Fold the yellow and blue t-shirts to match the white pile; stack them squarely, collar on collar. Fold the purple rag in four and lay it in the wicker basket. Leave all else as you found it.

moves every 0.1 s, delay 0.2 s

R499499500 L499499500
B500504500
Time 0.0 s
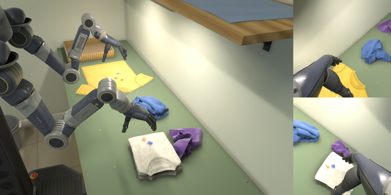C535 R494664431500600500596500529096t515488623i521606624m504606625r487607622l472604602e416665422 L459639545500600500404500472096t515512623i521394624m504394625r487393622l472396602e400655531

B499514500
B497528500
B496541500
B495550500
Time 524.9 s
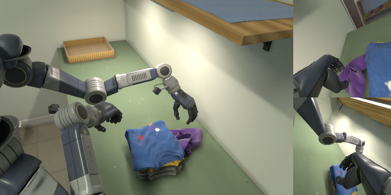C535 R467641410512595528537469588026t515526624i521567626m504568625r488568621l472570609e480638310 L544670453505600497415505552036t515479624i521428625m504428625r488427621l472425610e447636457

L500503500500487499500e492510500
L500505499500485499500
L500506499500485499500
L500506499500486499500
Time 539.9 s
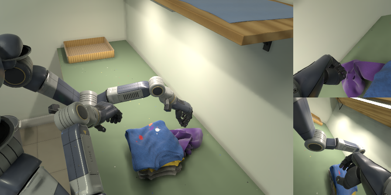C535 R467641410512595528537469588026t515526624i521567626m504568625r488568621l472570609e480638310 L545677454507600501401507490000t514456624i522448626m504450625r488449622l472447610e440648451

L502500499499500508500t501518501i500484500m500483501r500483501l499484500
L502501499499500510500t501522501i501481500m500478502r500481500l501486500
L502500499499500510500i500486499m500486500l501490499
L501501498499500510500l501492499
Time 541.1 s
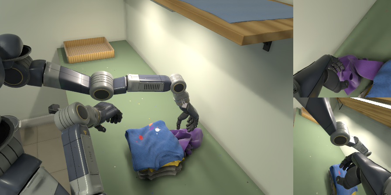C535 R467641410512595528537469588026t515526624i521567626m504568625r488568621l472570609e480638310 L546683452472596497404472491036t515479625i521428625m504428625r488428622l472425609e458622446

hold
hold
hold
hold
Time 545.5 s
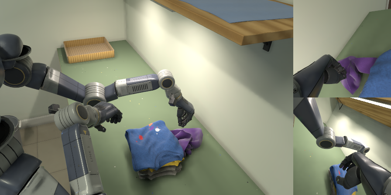C535 R467641410512595528537469588026t515526624i521567626m504568625r488568621l472570609e480638310 L543676453486599500401486501000t515457625i521448626m504450625r487449622l472447609e448638451

Lt501489496
L500499500t501495498i499505498m500501499
Lt501495498
Lt501493498i499506498
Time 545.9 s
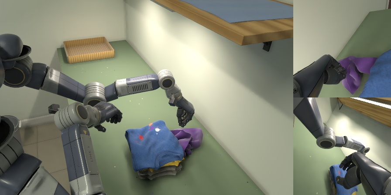C535 R467641410512595528537469588026t515526624i521567626m504568625r488568621l472570609e480638310 L543676453486599500401486501000t514456624i521448626m504450625r487449622l472447609e449638451

Lt501491497
hold
Lt501493498i500506498
Lt501494498
hold
Li499505498
hold
Li499505498
Lt501492498i500506498
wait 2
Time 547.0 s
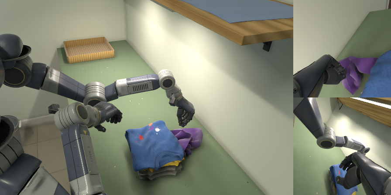C535 R467641410512595528537469588026t515526624i521567626m504568625r488568621l472570609e480638310 L543676453486599500401486501000t514456625i522448626m504450625r487449622l472447609e449638451

Lt501495498i499505498
Lt501496498m500501500
hold
Lt501493497i499506498
Lt501492497m500502499
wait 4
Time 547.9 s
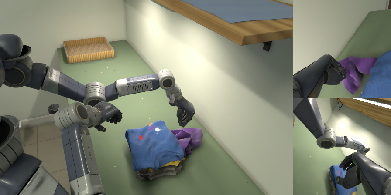C535 R467641410512595528537469588026t515526624i521567626m504568625r488568621l472570609e480638310 L543676453486599500401486501000t514456624i521448626m503451625r487449622l472447609e449638451

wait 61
L500498498500497499500t501494498i499505498m500500499r500499500l500499500
L501497495500494498500t501505500i500495500m500491501r499491501l498491501
L501497492501492497500t501519501i501484501m500483502r500483500l498482501
L501497491501489496500t501524501i501478500m500476501r500480500l501481501
L501498490500488495500t500521500i500483499m501483499r501486499l501485500
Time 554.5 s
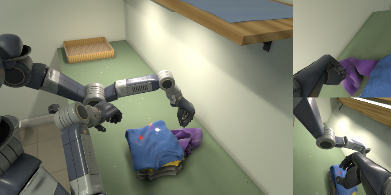C535 R467641410512595528537469588026t515526624i521567626m504568625r488568621l472570609e480638310 L544675451489599500401489493004t515461624i521443626m503442626r487441623l471438610e448639449

L501499492500488495500i499489499m501489499r500490499l501490499
L501502494501489496500l501494499
L500505494501490497500t500502500l501497499
L499508495501490497500
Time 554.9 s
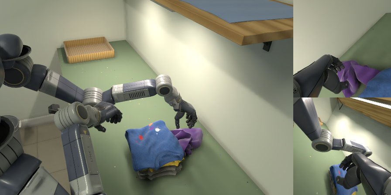C535 R467641410512595528537469588026t515526624i521567626m504568625r488568621l472570609e480638310 L545675448496600499403496475043t515482624i521424626m504424625r487424621l472422610e446643447

L499509497501490497500
L499509498501494498500
L499510499
L499509500
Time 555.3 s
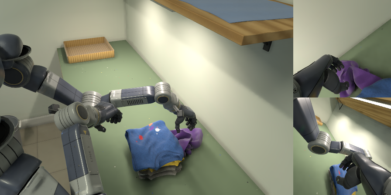C535 R467641410512595528537469588026t515526624i521567626m504568625r488568621l472570609e480638310 L546680446500600500407500462044t515483624i521423626m504424625r487424621l473421609e445646444

L499508500
L499507500
L499505500
hold
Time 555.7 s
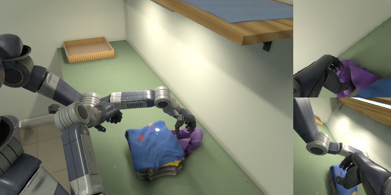C535 R467641410512595528537469588026t515526624i521567626m504568625r488568621l472570609e480638310 L546684446500600500407500462044t515483624i521423626m504424625r487424621l473421609e444646444

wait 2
L498500500t500494500i500506500m500505500r500505500l500505500
L498501499
Li500506500m500505500r500505500l500505500
Lt500496500i500506500m500505500r500505500l500505500
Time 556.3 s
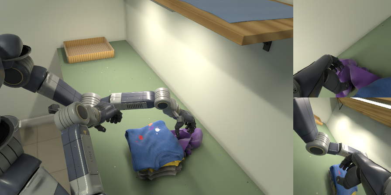C535 R467641410512595528537469588026t515526624i521567626m504568625r488568621l472570609e480638310 L546685446500600500407500462039t515480624i521426626m504426625r487426621l473424609e444647444

Lt500496500i500506500m500505500r500505500l500505500
Lt500496500i500506500m500505500r500505500l500505500
Lt500496500i500506500m500505500r500505500l500505500
Lt500495500i500506500m500505500r500505500l500505500
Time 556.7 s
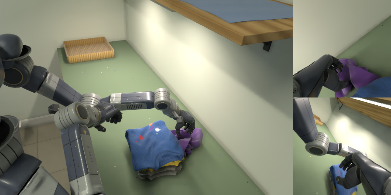C535 R467641410512595528537469588026t515526624i521567626m504568625r488568621l472570609e480638310 L546685446500600500407500463027t515475624i521434626m504432625r487432621l473430609e444647444

Lt500495500i500506500m500505500r500505500l500505500
Lt500495500i500506500m500505500r500505500l500505500
Lt500495500i500507500m500505500r500505500l500505500
Lt500495500i500507500m500505500r500505500l500505500
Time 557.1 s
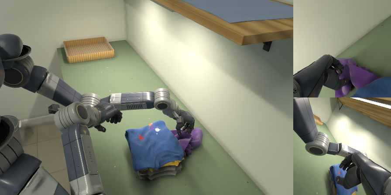C535 R467641410512595528537469588026t515526624i521567626m504568625r488568621l472570609e480638310 L546685446500600500407500462015t515469625i521441626m504439625r487438621l472436609e444647444

Lt500495500i500507499m500505500r500505500l500505500
Lt500495500i500508498m500505500r500505500l500505500
Lt500495500m500505500r500505500l500505500
Lt500494500m500505500r500505500l500505500
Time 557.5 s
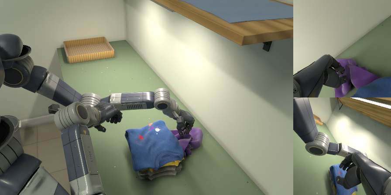C535 R467641410512595528537469588026t515526624i521567626m504568625r488568621l472570609e480638310 L546685446500600500407500462002t515464625i521449626m504445626r487445622l472442609e444647444

Lt500492500m500505500r500505500l500505500
Lt500493499i500502499m500501499r500505500l501505500
Lt501490497i499506498m500502499
Lt501485495i499509497m500504498
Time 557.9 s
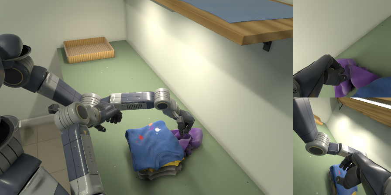C535 R467641410512595528537469588026t515526624i521567626m504568625r488568621l472570609e480638310 L546685446500600500407500462000t514462626i522450626m504450626r487451622l472449609e444647444

Lt502483494
hold
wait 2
L499494500500500499500
L500489501501500497500t502480493i498511496m500504498
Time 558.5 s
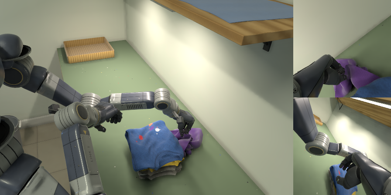C535 R467641410512595528537469588026t515526624i521567626m504568625r488568621l472570609e480638310 L546685446500600500407500462000t515461626i522450626m504450626r487453622l473451609e444647444

L501485503502501496500t502479492e499500506
L501481503502501495500i498511495e498500507
L501479504502501494500
L501479504502502494500m501505498
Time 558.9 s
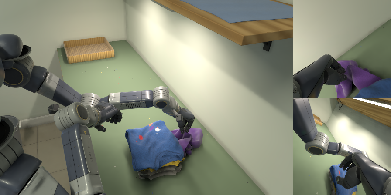C535 R467641410512595528537469588026t515526624i521567626m504568625r488568621l472570609e480638310 L546680447505600502407505463000t515461626i522451625m504450625r487453622l473451609e443647446

L500479504502502494500
L500479504503501494500
L500480505503501494500
L499480506502502494500
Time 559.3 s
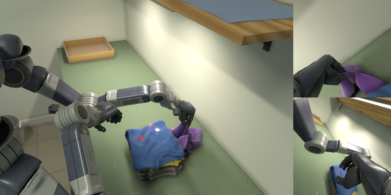C535 R467641410512595528537469588026t515526624i521567626m504568625r488568621l472570609e480638310 L547670449514599505407515466000t515461625i523450626m504451626r487453622l473451609e441648447

L499480506502502493500
L499479506502501493500
L499479507502501493500
L498479507502502493500
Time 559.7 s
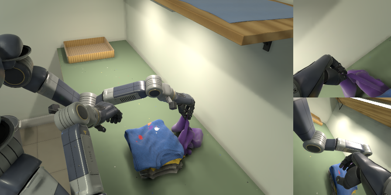C535 R467641410512595528537469588026t515526624i521567626m504568625r488568621l472570609e480638310 L548662451524597508408525469000t515461625i523450626m504451626r487453622l473451609e439650449

L497480507502502494500
L496480507502501494500
L496481507502501494500
L496481507502501494500
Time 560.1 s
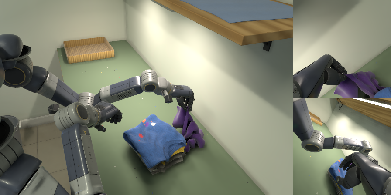C535 R467641410512595528537469588026t515526624i521567626m504568625r488568621l472570609e480638310 L548653455534594510411535472000t515461625i523450626m504451626r487453622l473451609e438651451

L496480508502501495500
L495480508501501495500
L495480509501502495500
L495481509502502495500
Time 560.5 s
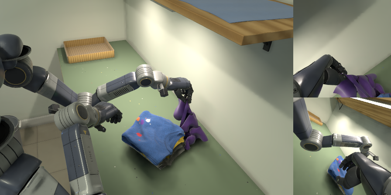C535 R467641410512595528537469588026t515526624i521567626m504568625r488568621l472570609e480638310 L547644458542590513414543474000t515461625i523450626m504451626r487453622l473451609e436651453

L495481509502501495500
L495482510501501495500
L495482510501501494500
L495482510501501494500
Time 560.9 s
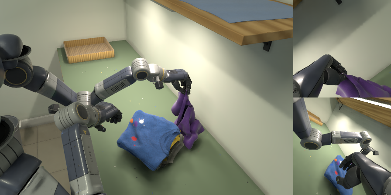C535 R467641410512595528537469588026t515526624i521567626m504568625r488568621l472570609e480638310 L545636462549586514417550477000t515461625i523450626m504451626r487453622l473451609e435651455

L495487509501501496500
L496490506501501498500
hold
L499498500500500499500
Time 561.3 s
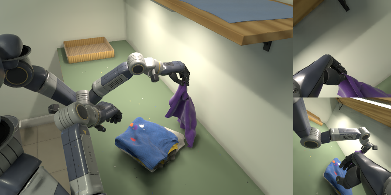C535 R466641410512595528537469588026t515526624i521567626m504568625r488568621l472570609e480638310 L544629467555582514420557479000t515461625i523450626m504451626r487453622l473451609e434651457

hold
L499499500
hold
hold
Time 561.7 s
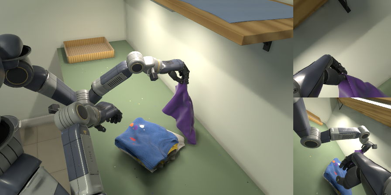C535 R467641410512595528537469588026t515526624i521567626m504568625r488568621l472570609e480638310 L544629467556582514421557480000t515461625i523450626m504451626r487453622l473451609e434651457

hold
hold
hold
hold
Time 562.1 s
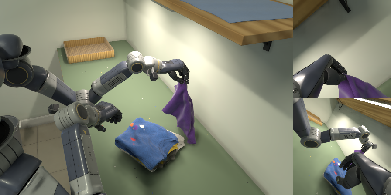C535 R467641410512595528537469588026t515526624i521567626m504568625r488568621l472570609e480638310 L544629467556582514421557480000t515461625i523450626m504451626r487453622l473451609e434651457

hold
hold
hold
hold
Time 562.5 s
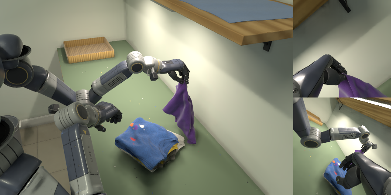C535 R467641410512595528537469588026t515526624i521567626m504568625r488568621l472570609e480638310 L544629467556582514421557480000t515461625i523450626m504451626r487453622l473451609e434651457

hold
hold
hold
hold
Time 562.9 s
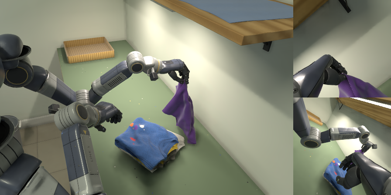C535 R467641410512595528537469588026t515526624i521567626m504568625r488568621l472570609e480638310 L544629467556582514421557480000t515461625i523450626m504451626r487453622l473451609e434651457

hold
hold
hold
hold
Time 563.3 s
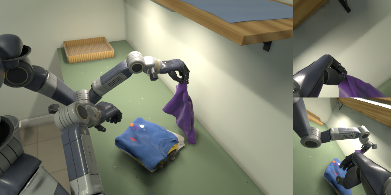C535 R467641410512595528537469588026t515526624i521567626m504568625r488568621l472570609e480638310 L544629467556582514421557480000t515461625i523450626m504451626r487453622l473451609e434651457

hold
hold
hold
hold
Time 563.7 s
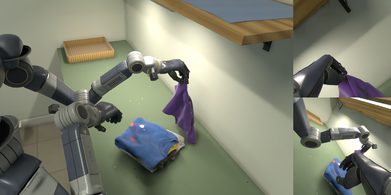C535 R467641410512595528537469588026t515526624i521567626m504568625r488568621l472570609e480638310 L544629467556582514421557480000t515461625i523450626m504451626r487453622l473451609e434651457

hold
hold
hold
hold
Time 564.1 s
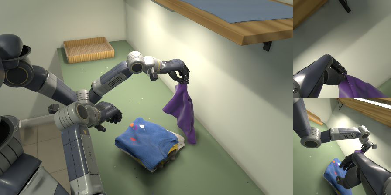C535 R467641410512595528537469588026t515526624i521567626m504568625r488568621l472570609e480638310 L544629467556582514421557480000t515461625i523450626m504451626r487453622l473451609e434651457

hold
hold
hold
hold
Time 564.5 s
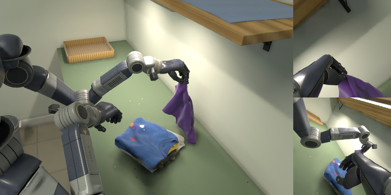C535 R467641410512595528537469588026t515526624i521567626m504568625r488568621l472570609e480638310 L544629467556582514421557480000t515461625i523450626m504451626r487453622l473451609e434651457

hold
hold
hold
hold
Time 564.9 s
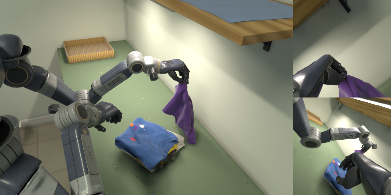C535 R467641410512595528537469588026t515526624i521567626m504568625r488568621l472570609e480638310 L544629467556582514421557480000t515461625i523450626m504451626r487453622l473451609e434651457

hold
hold
hold
hold
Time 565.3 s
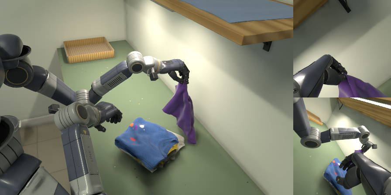C535 R467641410512595528537469588026t515526624i521567626m504568625r488568621l472570609e480638310 L544629467556582514421557480000t515461625i523450626m504451626r487453622l473451609e434651457

L499493500
L499486502501501498500
L499480504501502497500
L497476507501502496500e503491510
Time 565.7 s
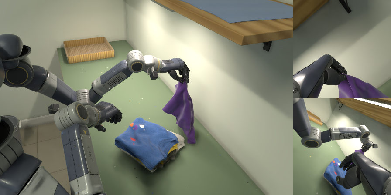C535 R467641410512595528537469588026t515526624i521567626m504568625r488568621l472570609e480638310 L544626468557581514421559480000t515461625i523450626m504451626r487453622l473451609e435650458

L496476508501502496500e502491512
L495479510501503497500
L493480513500504498500
L491480516500504499500
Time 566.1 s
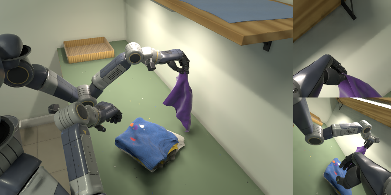C535 R466641410512595528537469588026t515526624i521567626m504568625r488568621l472570609e480638310 L543616471561578513424563484000t515461625i523450626m504451626r487453622l473451609e436647462

L489482519500505499500
L487484521500505499500
L485488521500505499500
L485492520500506500500
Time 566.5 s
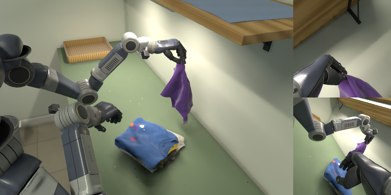C535 R467641410512595528537469588026t515526624i521567626m504568625r488568621l472570609e480638310 L539608479563577509424564490000t515461625i523450626m504451626r487453622l473451609e435643468

L485496519500506501500
L484498518500507503500
L482500518500508503500
L480499517500508503500
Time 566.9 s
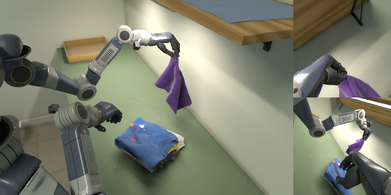C535 R466641410512595528537469588026t515526624i521567626m504568625r488568621l472570609e480638310 L533606488562578503422562497000t515461625i523450626m504451626r487453622l473451609e431641474

L478499516500508503500
L478498515500508503500
L482499511500507503500
L486499508500505502500
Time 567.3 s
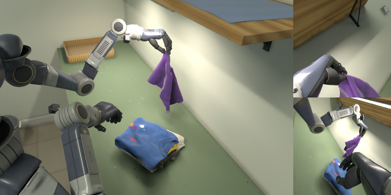C535 R466641410512595528537469588026t515526624i521567626m504568625r488568621l472570609e480638310 L523606496559581495420559507000t515461625i523450626m504451626r487453622l473451609e428638480

L492499504
hold
hold
hold
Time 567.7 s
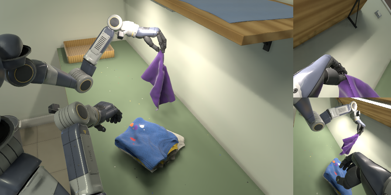C535 R466641410512595528537469588026t515526624i521567626m504568625r488568621l472570609e480638310 L520606498557582492419558511000t515460625i523450626m504451626r487453622l473451609e426637482

hold
L499499498
hold
hold
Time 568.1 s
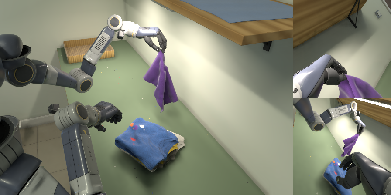C535 R466641410512595528537469588026t515526624i521567626m504568625r488568621l472570609e480638310 L520606498557582492419558511000t515460625i523450626m504451626r487453622l473451609e426637482

hold
hold
hold
hold
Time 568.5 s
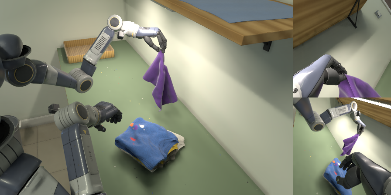C535 R466641410512595528537469588026t515526624i521567626m504568625r488568621l472570609e480638310 L520606498557582492419558511000t515460625i523450626m504451626r487453622l473451609e426637482

hold
hold
hold
hold
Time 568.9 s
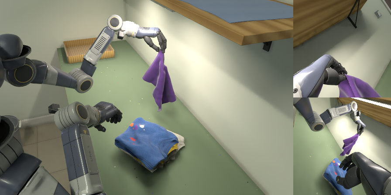C535 R466641410512595528537469588026t515526624i521567626m504568625r488568621l472570609e480638310 L520606498557582492419558511000t515460625i523450626m504451626r487453622l473451609e426637482

hold
hold
hold
hold
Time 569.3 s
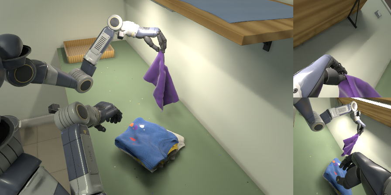C535 R466641410512595528537469588026t515526624i521567626m504568625r488568621l472570609e480638310 L520606498557582492419558511000t515460625i523450626m504451626r487453622l473451609e426637482

hold
hold
hold
hold
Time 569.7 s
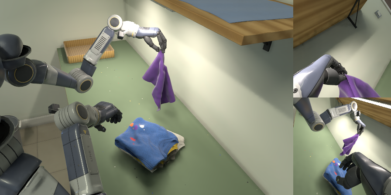C535 R466641410512595528537469588026t515526624i521567626m504568625r488568621l472570609e480638310 L520606498557582492419558511000t515460625i523450626m504451626r487453622l473451609e426637482

hold
hold
hold
hold
